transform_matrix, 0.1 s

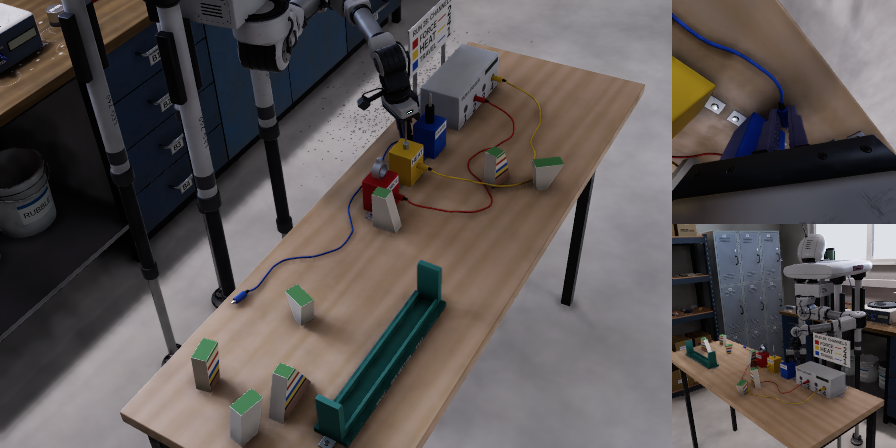R 528 138 21, 14 7 -99, -76 65 -6, 12. Base. Camera 1175 -1479 1296, -35 66 -67, 91 42 -6
matrix: -0.636 -0.759 0.136 0.528 -0.759 0.648 0.066 0.138 -0.138 -0.061 -0.989 0.021; gripper: 0.012
base: 0.000 0.000 0.000

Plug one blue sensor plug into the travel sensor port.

matrix: -0.636 -0.759 0.137 0.527 -0.759 0.648 0.065 0.138 -0.138 -0.063 -0.988 0.047; gripper: 0.000
